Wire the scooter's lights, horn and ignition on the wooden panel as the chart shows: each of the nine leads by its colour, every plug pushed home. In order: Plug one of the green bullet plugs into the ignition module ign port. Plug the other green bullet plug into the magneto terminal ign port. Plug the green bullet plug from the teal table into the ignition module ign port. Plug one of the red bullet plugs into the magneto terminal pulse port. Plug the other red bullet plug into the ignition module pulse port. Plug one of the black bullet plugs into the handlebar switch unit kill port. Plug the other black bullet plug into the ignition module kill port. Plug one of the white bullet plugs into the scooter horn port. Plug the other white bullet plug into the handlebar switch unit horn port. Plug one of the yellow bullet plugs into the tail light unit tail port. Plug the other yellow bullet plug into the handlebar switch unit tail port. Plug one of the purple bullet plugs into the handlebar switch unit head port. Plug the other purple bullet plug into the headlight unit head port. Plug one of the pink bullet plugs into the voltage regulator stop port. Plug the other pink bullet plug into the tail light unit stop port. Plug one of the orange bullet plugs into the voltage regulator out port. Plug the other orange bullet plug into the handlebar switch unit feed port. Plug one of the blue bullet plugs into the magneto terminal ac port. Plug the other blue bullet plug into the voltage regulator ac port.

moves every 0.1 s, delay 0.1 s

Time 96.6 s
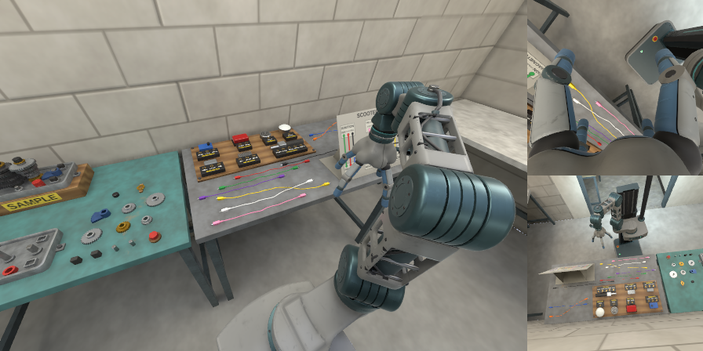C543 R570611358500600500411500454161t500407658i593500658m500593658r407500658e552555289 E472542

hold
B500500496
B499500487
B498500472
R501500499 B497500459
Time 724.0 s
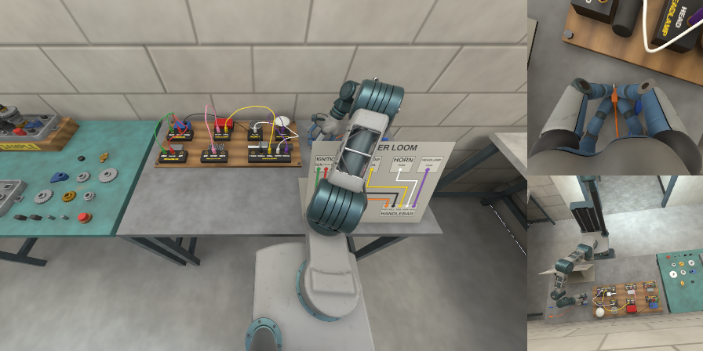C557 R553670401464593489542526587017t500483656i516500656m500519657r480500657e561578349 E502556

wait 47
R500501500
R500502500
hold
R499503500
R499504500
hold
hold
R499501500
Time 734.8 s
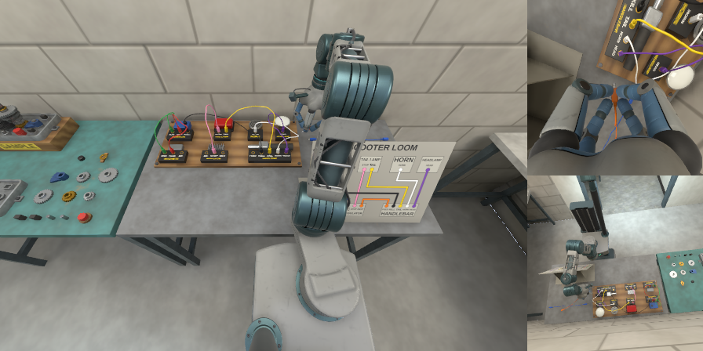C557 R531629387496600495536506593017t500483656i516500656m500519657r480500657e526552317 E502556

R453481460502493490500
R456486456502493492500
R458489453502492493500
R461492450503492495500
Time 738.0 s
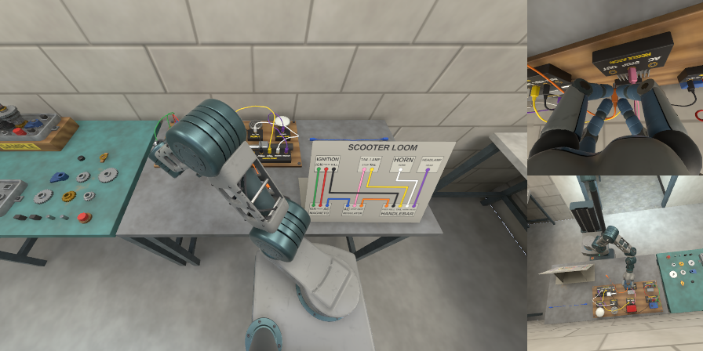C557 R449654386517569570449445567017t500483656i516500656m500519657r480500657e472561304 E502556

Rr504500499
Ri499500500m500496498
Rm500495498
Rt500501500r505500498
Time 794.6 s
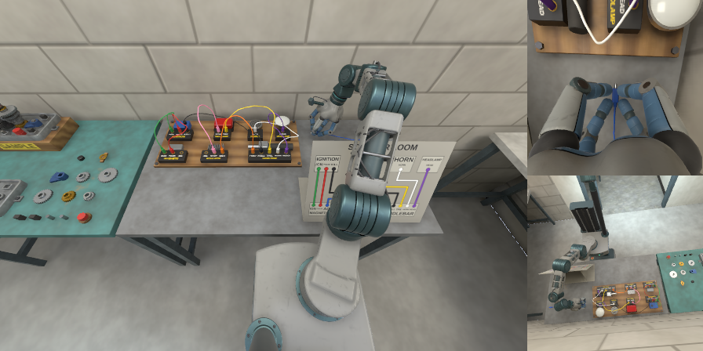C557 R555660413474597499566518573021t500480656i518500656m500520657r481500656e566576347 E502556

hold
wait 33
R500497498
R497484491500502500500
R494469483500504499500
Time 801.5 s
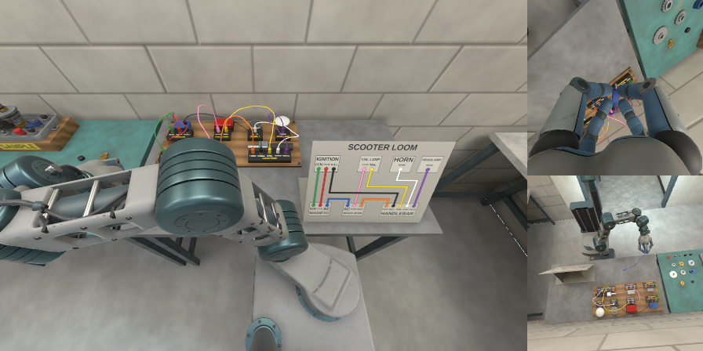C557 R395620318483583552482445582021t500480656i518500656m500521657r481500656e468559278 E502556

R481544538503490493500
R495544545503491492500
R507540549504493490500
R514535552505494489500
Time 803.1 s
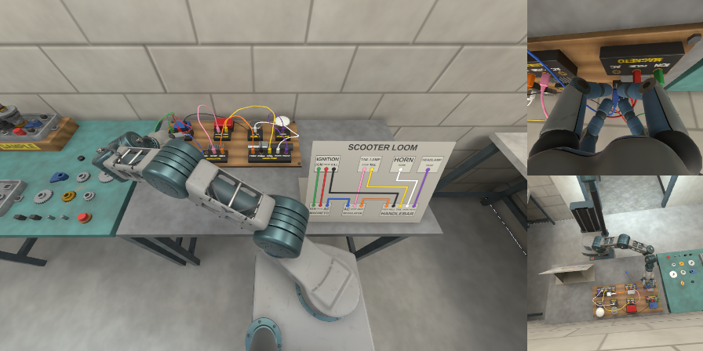C557 R405654387511571570434452559021t500480656i518500656m500521657r481500656e449586306 E502556

hold
hold
hold
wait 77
R500506498
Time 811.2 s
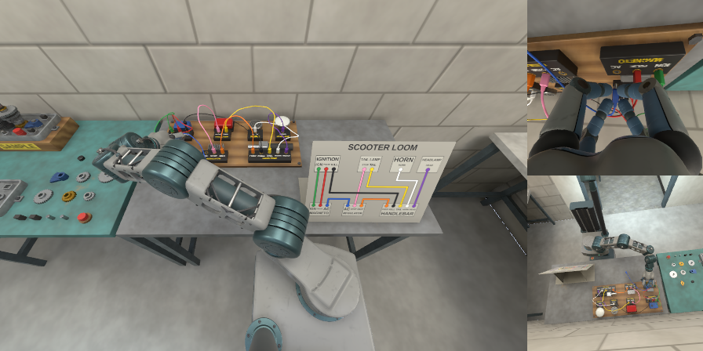C557 R405654387511571570434452558021t500480656i518500656m500521657r481500656e449586306 E502556

R500512496
R499513497
R500509500
R500505502
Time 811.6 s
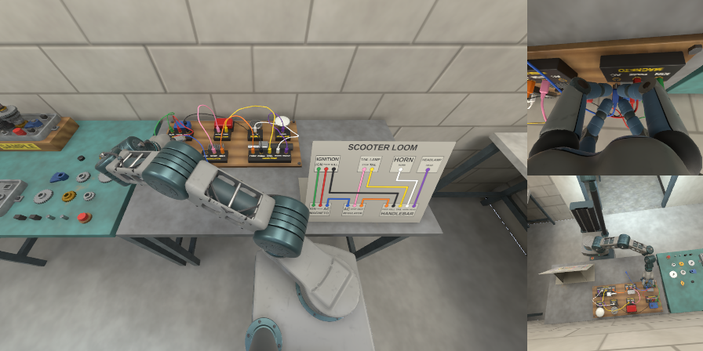C557 R405658386511571570435452558021t500480656i518500656m500521657r481500656e448587306 E502556

R501503503
R500502502
R500502501
R500501497
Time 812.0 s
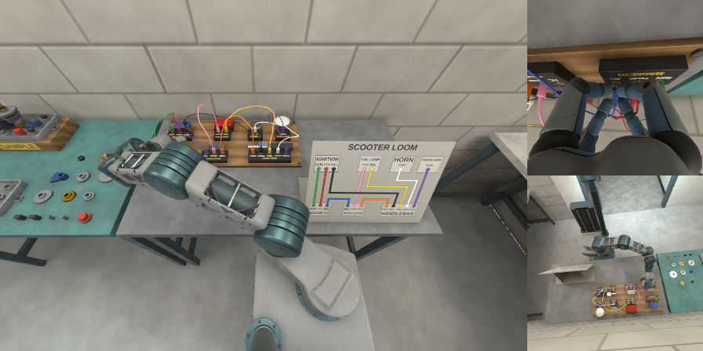C557 R405659387511571570434452558021t500480656i518500656m500521657r481500656e448588307 E502556

R500500495
R499500494
R499500494
R499500494
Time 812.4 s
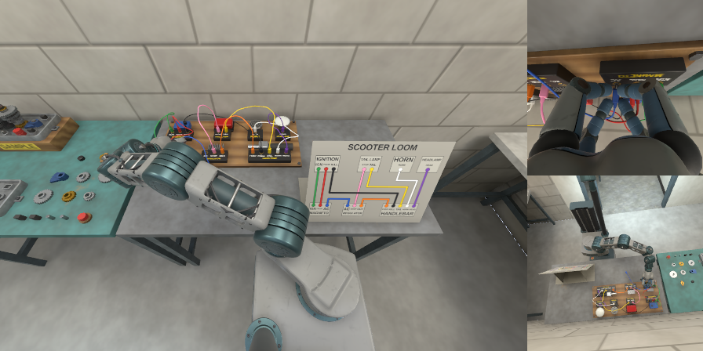C557 R405659385511571570435452558022t500480656i518500656m500521657r481500656e448587306 E502556

R499500494
R500501494
R500501495
R500500497
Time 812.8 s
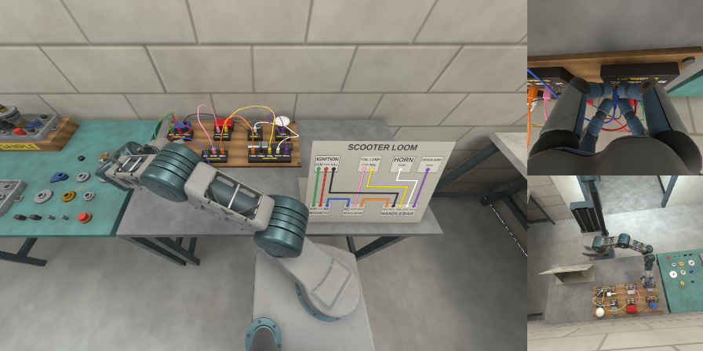C557 R405660382511571570434452558022t500480656i518500656m500521657r481500656e448586304 E502556

hold
hold
R500500500
hold
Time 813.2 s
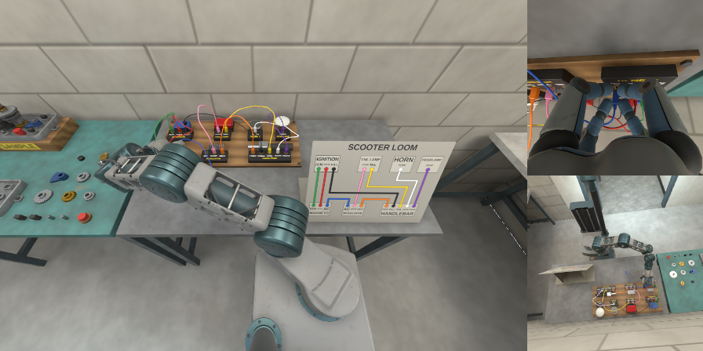C557 R405660382511571570434452558022t500480656i518500656m500521657r481500656e448586304 E502556

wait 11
Rt500503499i496500498m500494497r506500497
Rt500510495i485500492m500483491r517500491
R500501501t500518490i474500483m500471482r529500482
Rt500518489i473500481m500467478r532500478
R500503500t500511493i483500488m500471481r528500481
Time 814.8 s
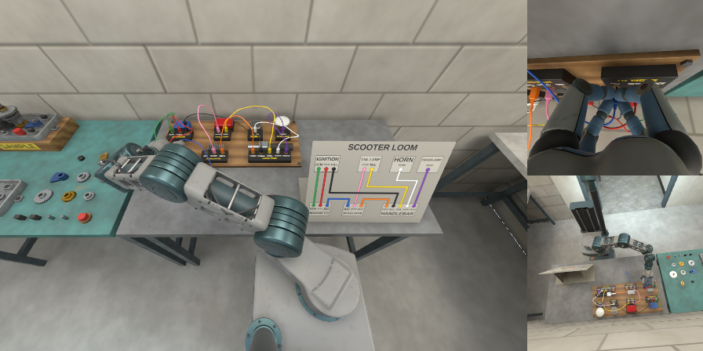C557 R405660382511571570435452558011t500489652i507500650m500518655r484500655e448586304 E502556

R500504500t500504498i493500496m500478488r520500489
R500505500t500498501i501500501m500487494r512500494
R500506501t500492503i510500504m500496498r503500499
R500507501t500491504i513500505m500499500r500500501
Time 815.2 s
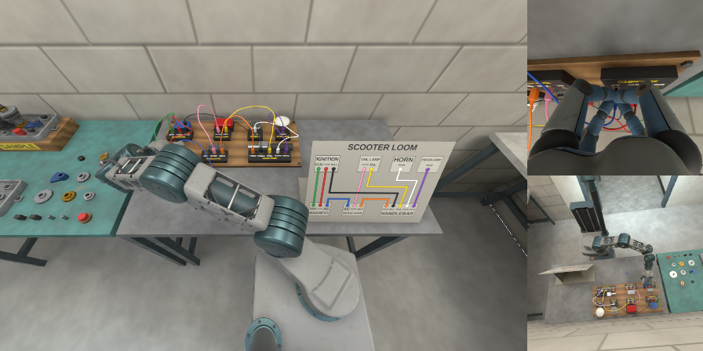C557 R404660382511570570435452558013t500487653i508500651m500519656r484500655e448587304 E502556

R501507501
R501505501t500505498i493500497m500485493r514500493
Rt500514493i477500486m500472483r528500483
Rt500518489i471500480m500466477r533500476
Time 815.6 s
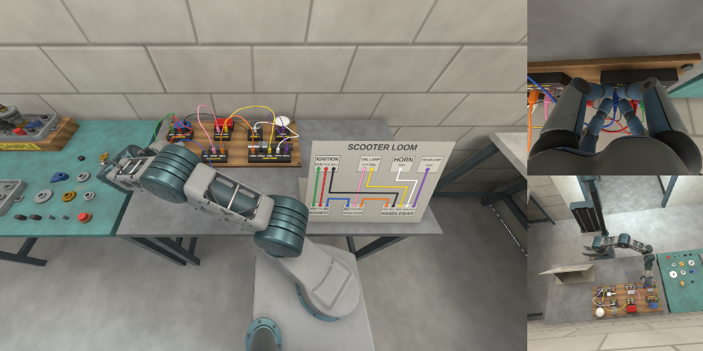C557 R404662382511570570435452558016t500485654i513500653m500519656r483500656e448587304 E502556

Rt500513492i479500486r531500478
Ri483500487
Rt500512493i483500488
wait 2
Rt500511493i484500488m500469479r529500479
Rt500505497i491500494m500476486r522500486
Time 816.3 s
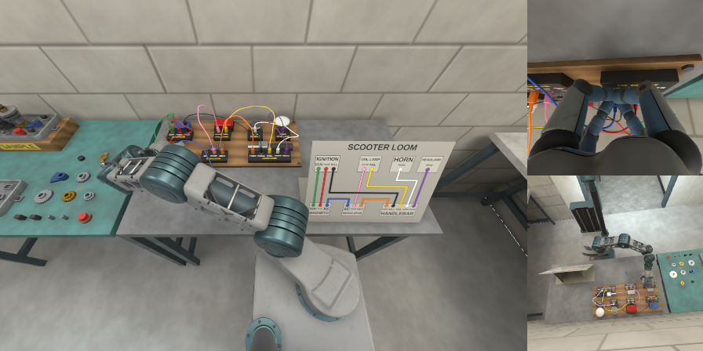C557 R404662382511570570435452558011t500489652i506500649m500519655r485500655e448587304 E502556

Rt500499500i499500499m500484492r514500492
Rt500494503i508500504m500493497r506500498
Rt500490504i514500506m500499500r499500500
Rt500492504m500499500
Rt500499500i499500499m500489495r509500495
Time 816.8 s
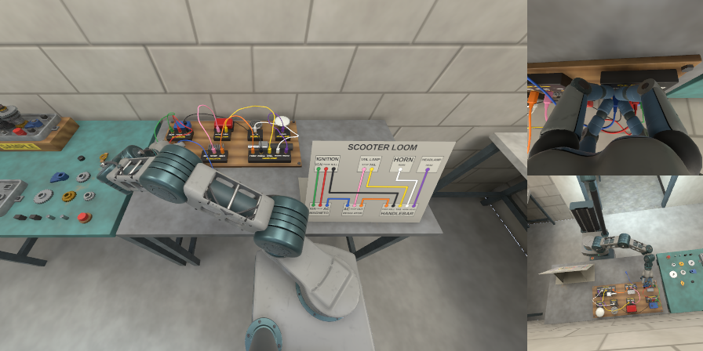C557 R404662382511570570435452558018t500484654i515500653m500521657r482500656e448587304 E502556

Rt500509495i482500490m500475486r524500486
R500500500500500500500t500517490i472500481m500466477r533500477
Ri477500484r531500478
Rt500512493i483500488r530500479
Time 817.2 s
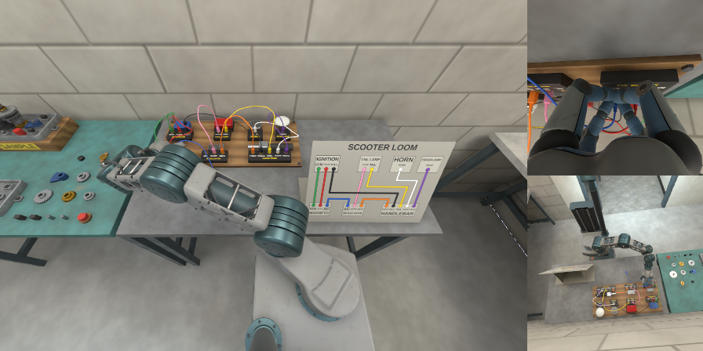C557 R405662382511570570435452558011t500489651i505500648m500519656r485500655e448587304 E502556

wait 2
R500501500t500509496i488500493m500473483r525500484
R500502500t500498501i503500501m500487493r510500494
Rt500487505i517500507m500503500r494500501
R501502501t500485506i521500508m500507502r490500503
Rm500507502r489500503
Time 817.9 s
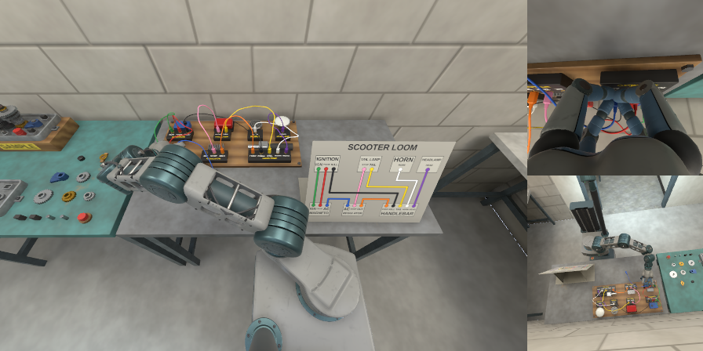C557 R404662382510570570435451558018t500484653i513500653m500521656r482500655e448587304 E502556

R501503500499500499500t500488505m500506502r491500503
R501504500t500489504i510500504m500502501r497500501
Rt500488504i511500504r501500500
R501504500t500487505i512500505
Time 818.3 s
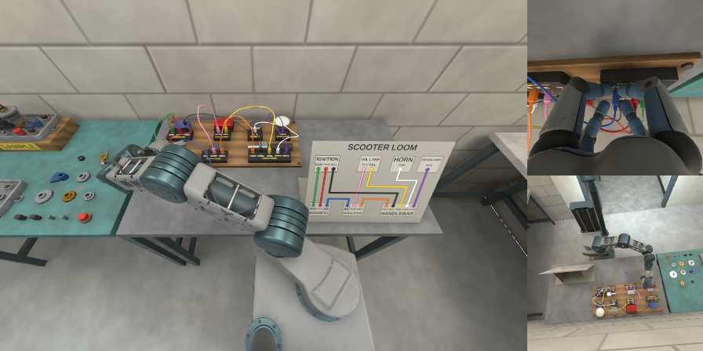C557 R404661382511570570435452558027t500480655i519500655m500526658r473500658e448587305 E502556

R500504500t500487505i512500505m500501500
R500501501499500500500t500487505i513500505
R501498503499500501500t500487505i513500505
R501496506500500502500t500488504i512500504
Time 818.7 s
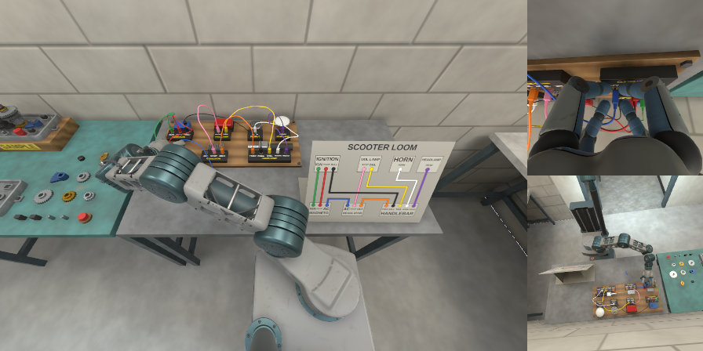C557 R404660382510571570435451558032t500475658i524500657m500526658r474500658e448586305 E502556

R501495507
R501496506500500501500t500494501
R501498504t500498500i502500501
Rt500501499i494500498m500500499
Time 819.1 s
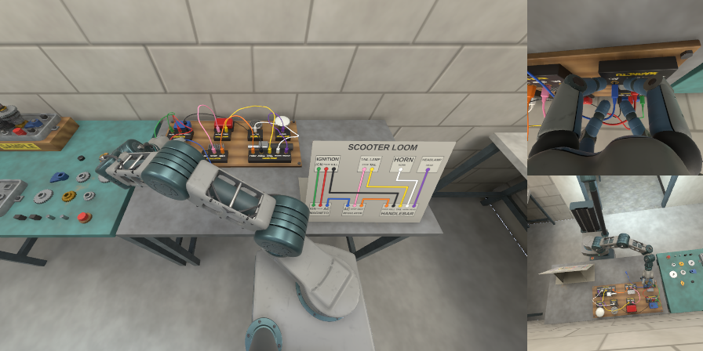C557 R405658384509571570436450558041t500466660i534500660m500526658r474500658e450585306 E502556

Rt500508498i490500497m500498500r503500500
Rt500518498i487500497m500490500r506500500
Rt500516498
Rt500508498i493500499m500495500r506500499
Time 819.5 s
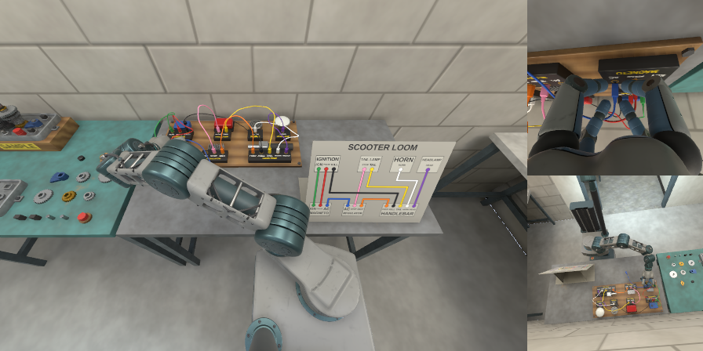C557 R405658385509571570436450558024t500478659i524500658m500521657r478500658e450585306 E502556

Rt500504499i495500500m500496500r506500500
Ri495500500m500498500
Rt500502500i498500499m500497499r502500499
Rt500506497i493500496m500491496r507500496
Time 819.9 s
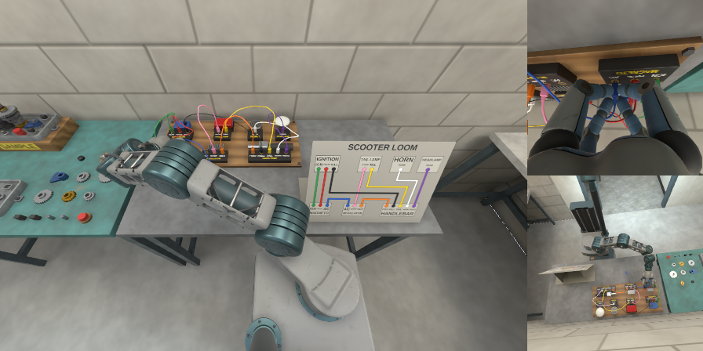C557 R405658385509571570436450558013t500484658i517500657m500516658r484500658e450585306 E502556

Rt500510496i488500494m500486493r513500493
Rt500509495i488500494m500486493
R500500500t500509496m500486493r513500494
Rt500508496i492500496m500487493r511500494
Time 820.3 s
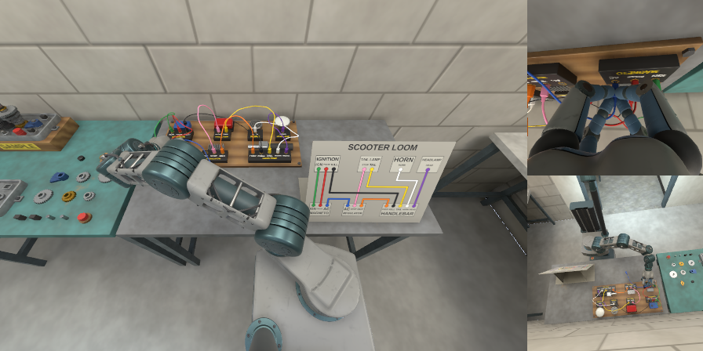C557 R405658384509571570436450558009t500486656i512500655m500514657r486500656e450585306 E502556

R500501501t500507497i494500497m500488494r510500495
R500503500t500506497m500489494r509500495
R500506500i496500498m500489495r508500496
R500508501m500490495
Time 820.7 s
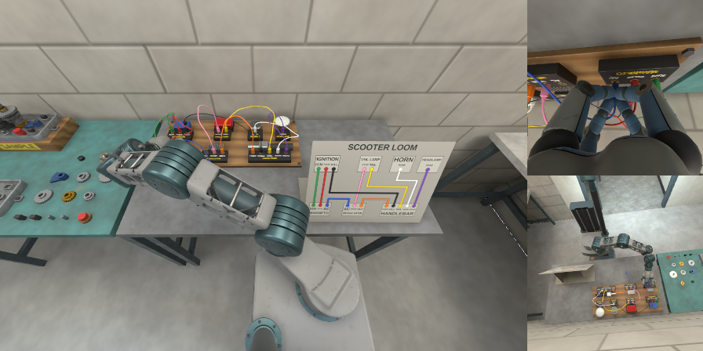C557 R404658384509571570436450558009t500486656i511500654m500515657r486500656e449585306 E502556

R500510501t500505498
R500512501t500505498m500489495
R500513501
R500511500
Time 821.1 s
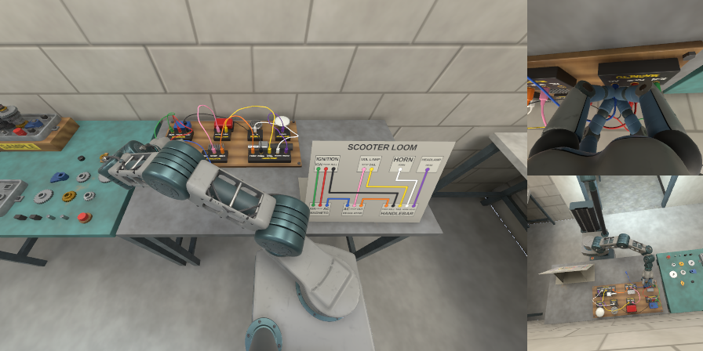C556 R404660385509570571436449558009t500487656i511500654m500515657r486500656e449586306 E502556

Rt500504498i498500499m500489495r508500496
Rt500501499i500500499m500492496r505500497
Rt500495500i507500502m500500498r498500499
Rt500489502i513500504m500508500r491500501
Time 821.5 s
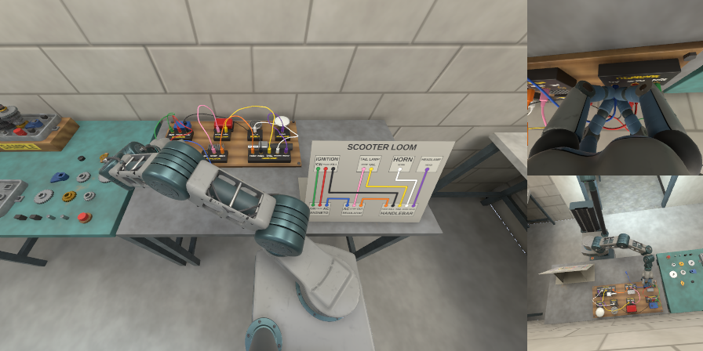C556 R404660385508570571436449558011t500487656i512500654m500516657r485500656e449586306 E502556

Rt500488502i514500504m500509500r490500502
Rt500491501m500508500r491500501
Rt500490502i509500502m500507500r494500501
Rt500489503i510500503m500506500r498500500
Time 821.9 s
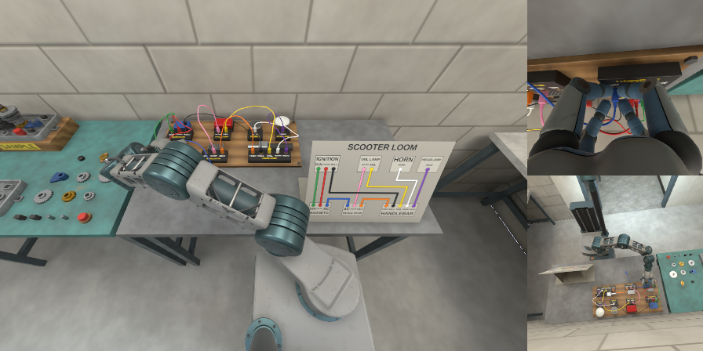C557 R404661385508570571436449558024t500481655i519500655m500524657r474500657e449586306 E502556

Rt500488504i511500504m500505501
Rt500488505i512500504m500504501r501500500
R500505500t500493503i506500502m500501500r502500499
R500504500t500499501i498500500m500494498r508500497
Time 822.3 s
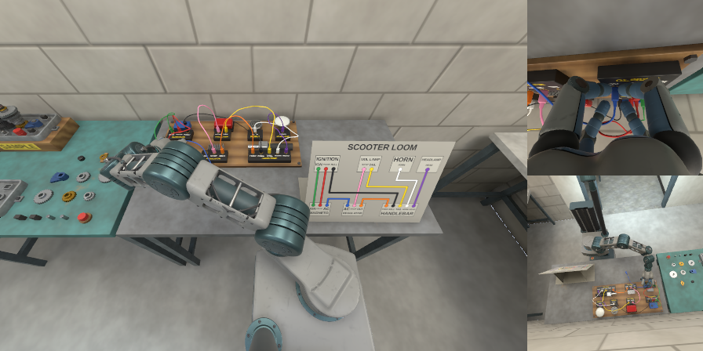C557 R404661385508570571436449558029t500479655i521500655m500527657r474500657e449586306 E502556

R500503500t500503499i491500497m500488496r513500495
R500500499t500504498i490500496m500488495r512500495
R500496500t500494502i507500502m500503502r495500502
R500492499t500493503i511500504m500508504r492500503
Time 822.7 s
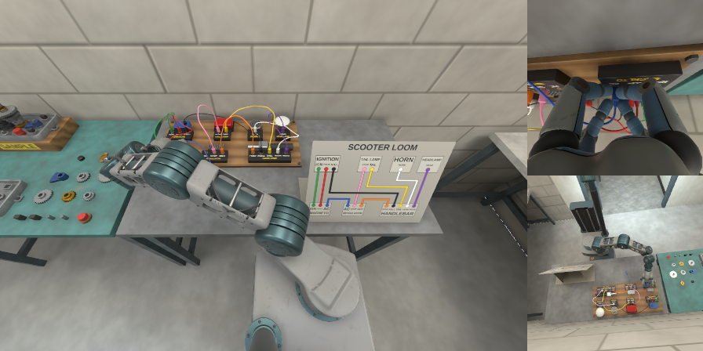C557 R405660385509571570436450558018t500481654i515500653m500518654r482500654e449586306 E502556

R500489499m500510505r490500504
R500487493m500507503r496500502
R498485485m500505502
R496481474m500501500
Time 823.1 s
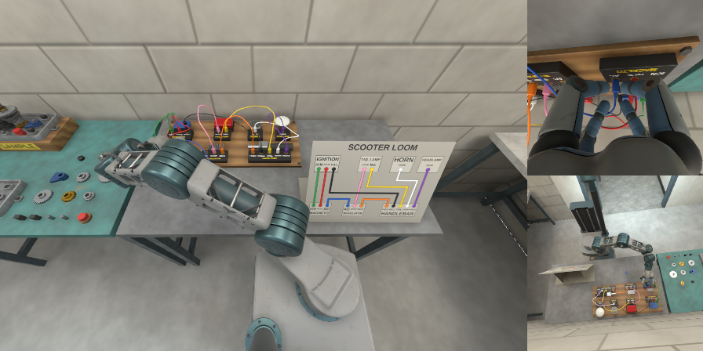C557 R404655381508571570436450558034t500475657i525500657m500528659r474500658e450583304 E502556

R496477467m500498499
R496473463
R496472461
R497480471
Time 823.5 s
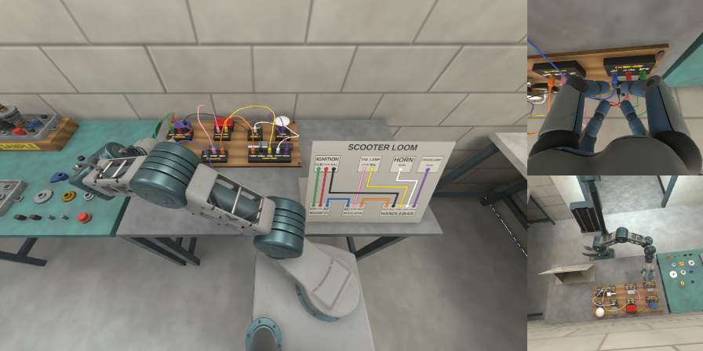C557 R402644367508571570436450558033t500474657i525500657m500526658r474500658e452576294 E502556

R499491487
hold
hold
R495488506499495500500t500497500i503500500m500502500r498500500
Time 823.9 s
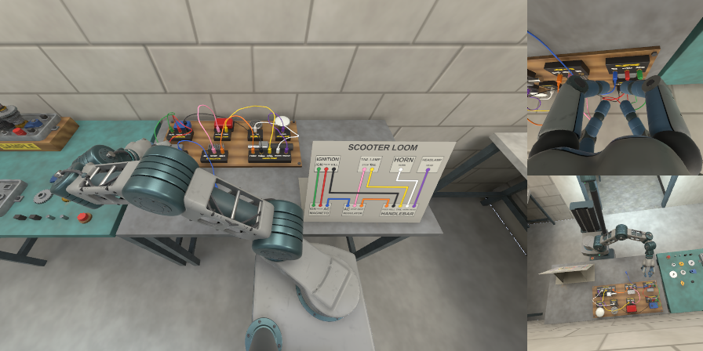C557 R402642363509571570436450558033t500474657i525500657m500526658r474500658e451575292 E502556

R489477516498490500500r497500500
R481483530497486500500
R474501538497484500500
R474522536497485500500m500501500
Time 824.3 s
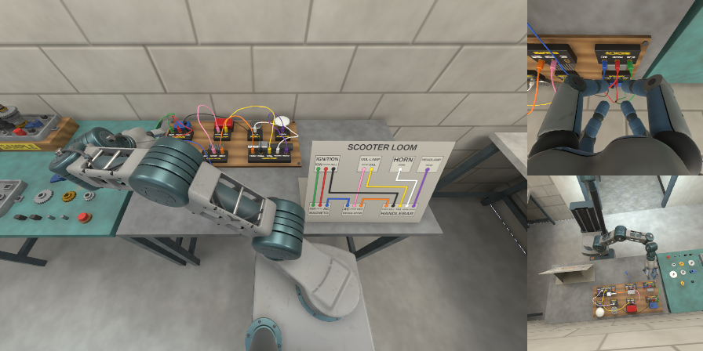C557 R394636374496573568426453547037t500472657i528500657m500528658r471500658e453575299 E502556

R480535529498487501500
R488537516499490501500
R495533507499494501500t500501500m500499499r502500499
R497527503t500503499i495500499m500494498r507500498
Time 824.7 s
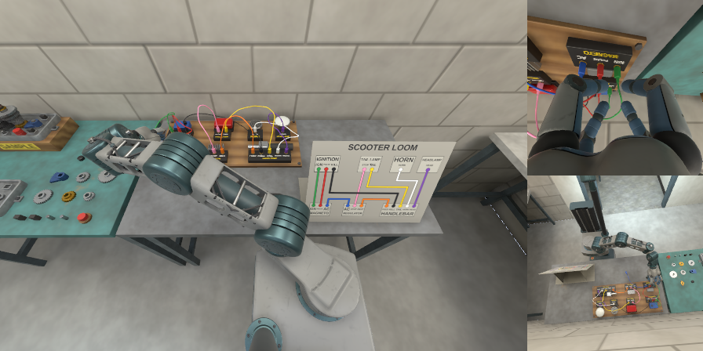C557 R388650382487575565420453538038t500472657i528500657m500528658r471500658e453581306 E502556

R498522505t500503500i497500500m500497500r503500500
R498516506500499500500t500503499i495500498m500495498r505500498
R500511504t500503501i497500501m500498501r503500501
R500506502t500506500i495500500m500496500r504500500
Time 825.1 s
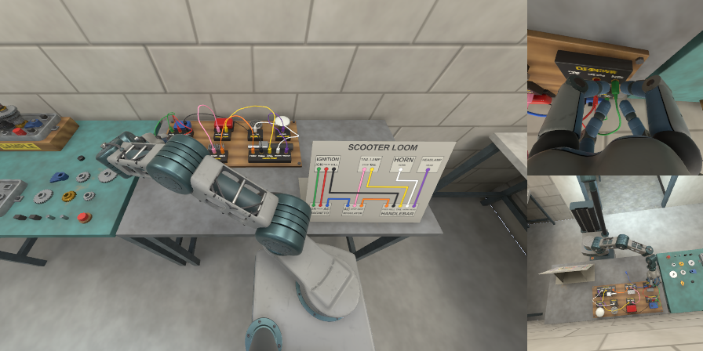C557 R388658384486575565420454537029t500475657i524500656m500523656r477500656e451584308 E502556

R500501501t500502499i496500499m500496499r504500499
R500499500t500504500i497500500m500497500r503500500
Rt500504501i497500501m500497501r504500501
Rt500503501
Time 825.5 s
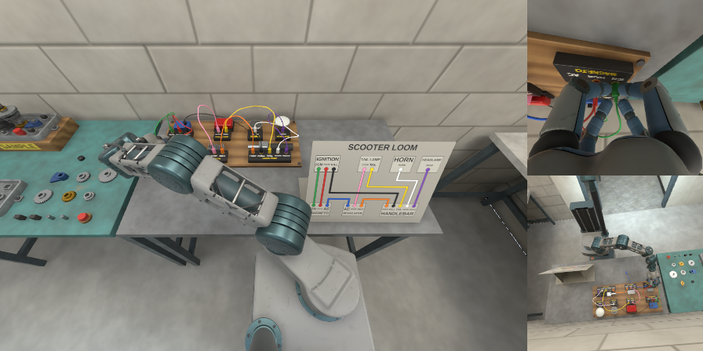C557 R387658384486575565420453537021t500480657i520500657m500520657r481500657e451584308 E502556

Rt500504500i496500500m500497500r504500500
R500501500t500503499i497500499r503500499
Rt500506497i492500496m500492496r508500496
Rt500509495i487500493m500486493r513500493
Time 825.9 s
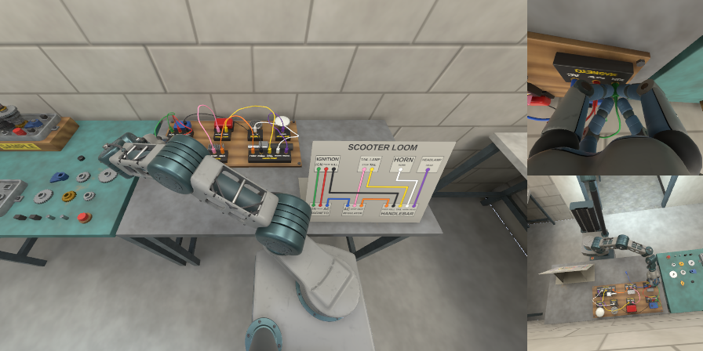C557 R387658384486575565420453537013t500485656i516500656m500517657r485500657e451585308 E502556

Rt500509496i487500493m500486493r514500493
Rt500506498
R500501500i492500496r512500494
Rm500488494
R500502500
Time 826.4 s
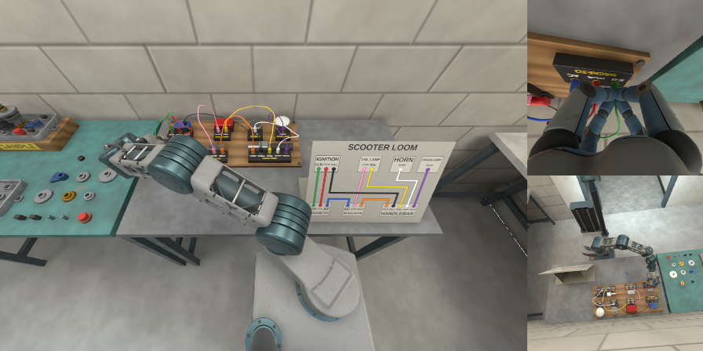C557 R387658384486575565420453537005t500491654i510500654m500515656r487500656e451585309 E502556

R500505500
R501507500
R501508500t500502499i494500497
Rm500489495r511500494
R500509500t500501499
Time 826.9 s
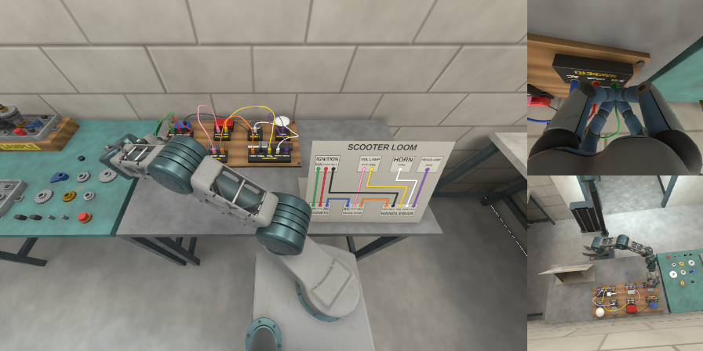C557 R387659384486574565420452537004t500492654i509500653m500515656r486500656e451585309 E502556

R500511500i495500498r511500495
hold
Rt500502499i494500497m500488494r513500494
R501508501
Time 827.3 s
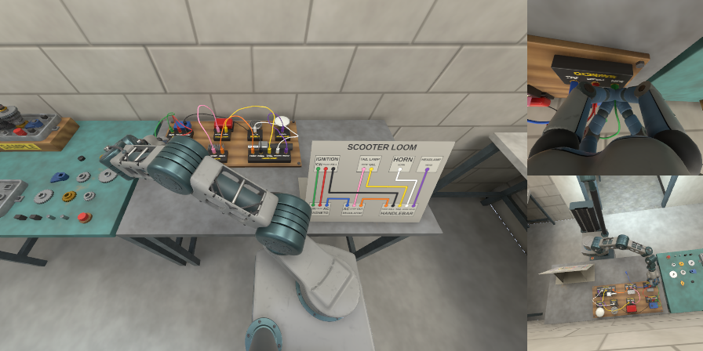C557 R387659384486574566420452537004t500491654i508500653m500515656r486500656e451585309 E502556

R501506501
R501505501t500498500i500500499m500493496r508500495
R501504500t500490503i509500503m500503500r497500500
Rt500484504i516500504m500510502r490500501
R500503500t500486503i517500504m500511501r489500501
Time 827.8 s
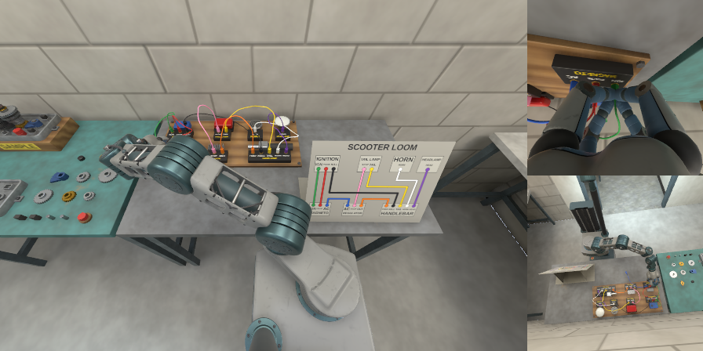C557 R387659384486575565420453537012t500486655i512500654m500516656r484500656e451585309 E502556

R500501501i511500502m500510501r489500501
R500498501i504500501m500505501r495500501
R501497500m500501500r499500500
R500496500m500499500r501500500
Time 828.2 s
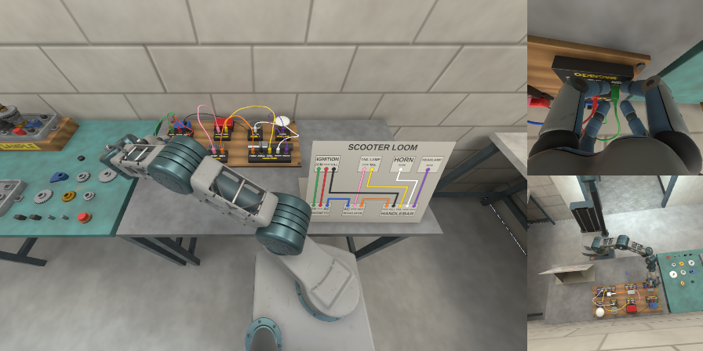C557 R387659384486575565420453537033t500475657i525500657m500527657r473500657e451585309 E502556

R500495500
R500492499
R502486492
R503481485
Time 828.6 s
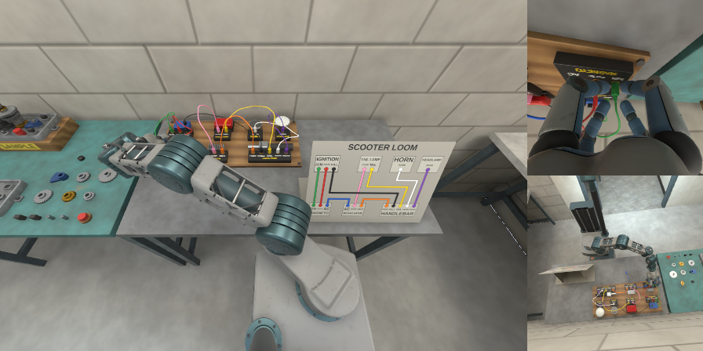C557 R388657384486575565420453537032t500475657i525500658m500526657r474500657e452583307 E502556

R505475479
R505474477
R504482485
R501494494
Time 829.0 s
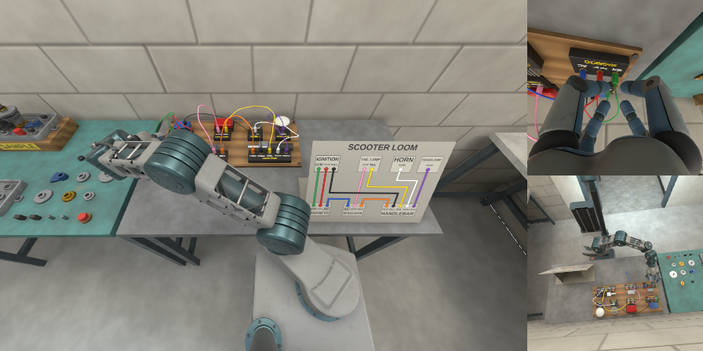C557 R389646375486575565420453537032t500475657i525500658m500526657r474500657e456575303 E502556

hold
hold
R504493499494500499500t500494500i506500500m500506500r494500500
R509487497488500498500
